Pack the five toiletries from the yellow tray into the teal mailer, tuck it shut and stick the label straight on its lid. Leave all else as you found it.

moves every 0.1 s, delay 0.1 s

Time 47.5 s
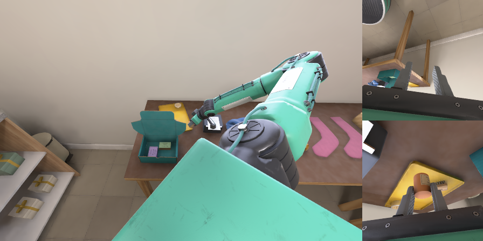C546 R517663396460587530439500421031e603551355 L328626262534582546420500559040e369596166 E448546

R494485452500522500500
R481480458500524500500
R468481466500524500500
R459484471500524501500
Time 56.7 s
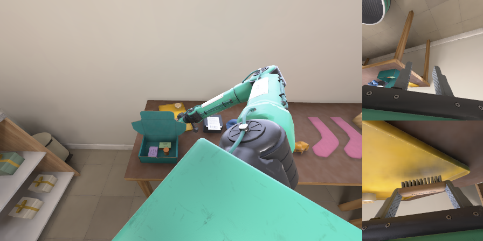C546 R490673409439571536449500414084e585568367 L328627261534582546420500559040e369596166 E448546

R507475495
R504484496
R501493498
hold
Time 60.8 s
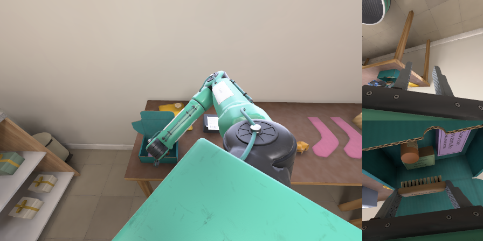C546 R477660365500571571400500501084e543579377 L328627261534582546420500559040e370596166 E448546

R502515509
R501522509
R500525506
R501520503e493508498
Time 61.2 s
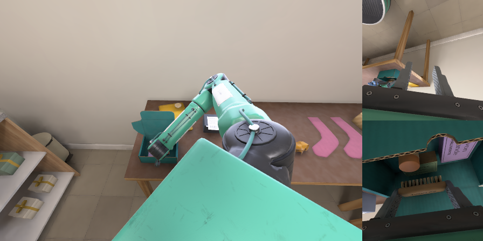C546 R478668368500571571400500501084e543581377 L328627261534582546420500559040e370596166 E448546

R501510500e494502500
R501504499
hold
hold
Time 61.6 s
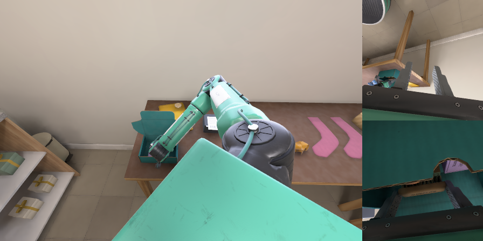C546 R478672369501570571400500501084e541583377 L328627262534582546420500559040e370596166 E448546

hold
R501500499500500500510
R501500499500500500508
hold
hold
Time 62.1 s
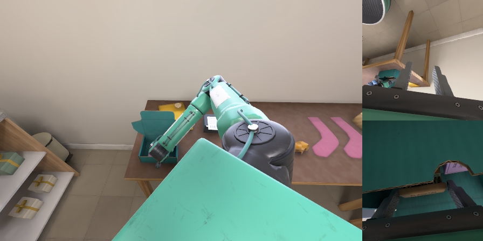C546 R478672368501570571400500501092e541583376 L328627261534582546420500559040e370596166 E448546

R501494499
R501485498
R504475497
R510466496
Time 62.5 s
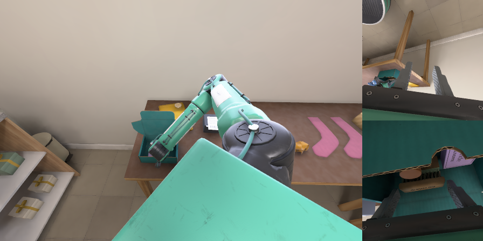C546 R478668368501571571400500501092e542582377 L328627261534582546420500559040e370596166 E448546

R524470495500499500500e527482502
R542482496500497500500e542482498
R555492499500496500500e555483492
R560497500500496500500e562480488
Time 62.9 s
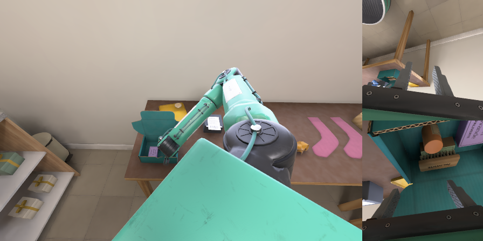C546 R491658366498571571400500498092e555575377 L328627261534582546420500559040e370596166 E448546

R561498504500495500500
R559499508500493500500
R555498517501491500500
R549497527501490500500
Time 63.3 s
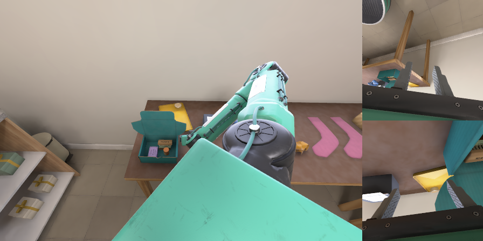C546 R517657369491571570401500488092e585565368 L328627262534582546420500559040e369596166 E448546

R537497539500489500500
R521497549500488500500
R505498555500489500500
R493498558500490500500
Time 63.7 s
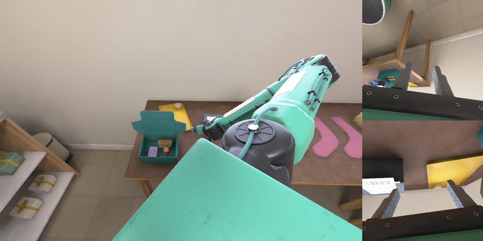C546 R530657389480571568404500471092e607553352 L328627262534582546420500559040e369596167 E448546

R484499557500491500500
R479500556500493500500
R475500554500494501500
R472501552500495501500
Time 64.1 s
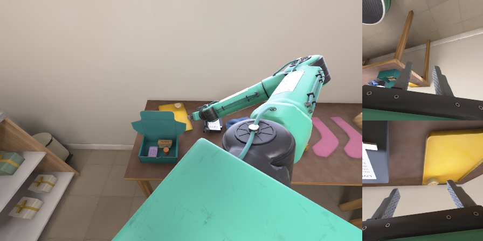C546 R522657414471571564409500459092e604554354 L328627262534582546420500559040e369596167 E448546

R471503551500496500500
R469504551500496500500
R468505549500497500500
R467506547501498500500
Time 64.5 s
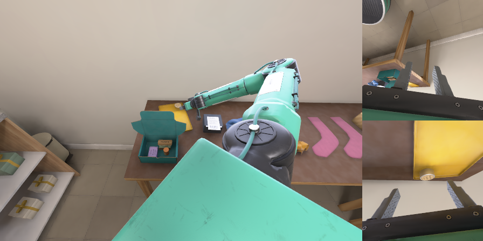C546 R509659438467571562412499453092e592560363 L328627262534582546420500559040e369596166 E448546

R472505540501498500500e458512521
R479504529e466506515
R488501516e478505509
R496500504e490503504
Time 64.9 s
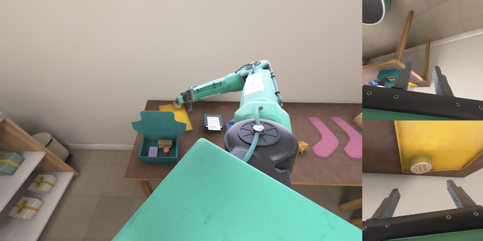C546 R498661454465570562413499451092e576565371 L328627261534582546420500559040e370596166 E448546

R500499499e495501502
Re497501501
hold
R499501500500500500484
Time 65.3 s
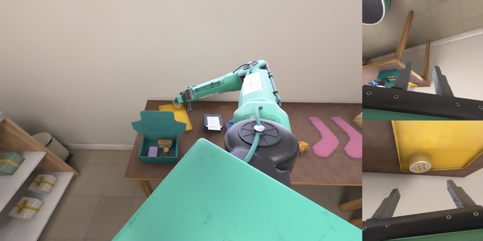C546 R497661455465570562413500451092e574565372 L328626261534582546420500559040e369596166 E448546

R499505502
R498512504
R498517507500499500500
R497521507
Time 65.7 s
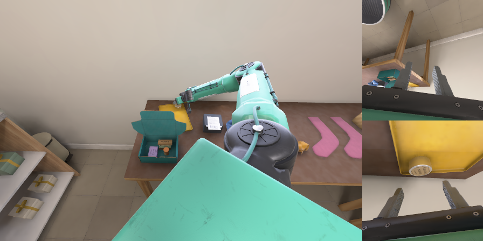C546 R497665456465571562413499451076e572567373 L328626261534582546420500559040e369596166 E448546

R497523507
R497520505
R497515503
R499508502
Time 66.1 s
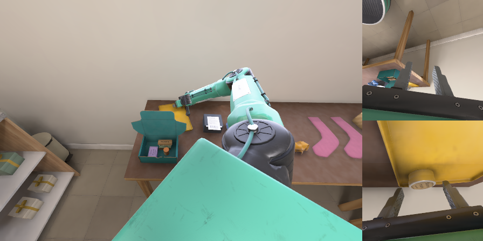C546 R495675460464571561413499450076e564574374 L328626261534582546420500559040e370596166 E448546

R499502500
R501499499
hold
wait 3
R500498497
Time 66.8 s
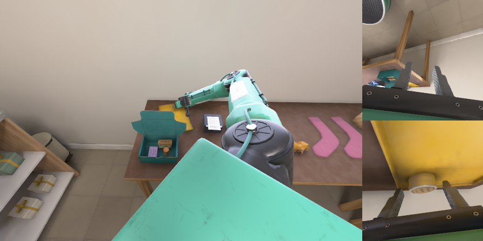C546 R495677460464571561413500450076e563576375 L328626261534582546420500559040e370596166 E448546

hold
hold
hold
R500499499500500500474
hold
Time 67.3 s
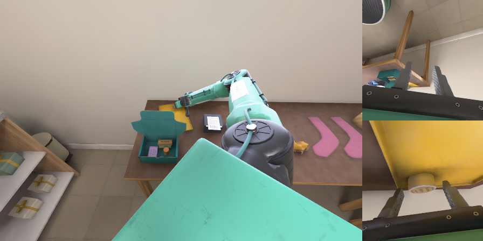C546 R495677460464571561413500450076e563576375 L328626261534582546420500559040e370596166 E448546

hold
hold
R501495498
R501490498
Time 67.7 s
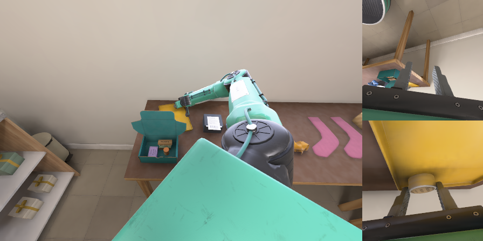C546 R495677460465571561413500450052e563576375 L328626261534582546420500559040e370596166 E448546

R501481497
R502471495
R504470493
R504474493
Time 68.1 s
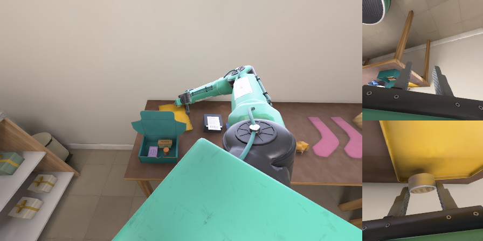C546 R495669459465571561413500450052e567571374 L328626261534582546420500559040e370596166 E448546

R502483494
R501492497
hold
hold
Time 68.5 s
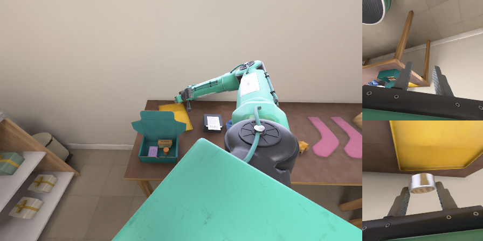C546 R496662457465571561413500450052e571566373 L328626261534582546420500559040e369596166 E448546

hold
R504496491500501500500
R509494480
R517492466500503500500
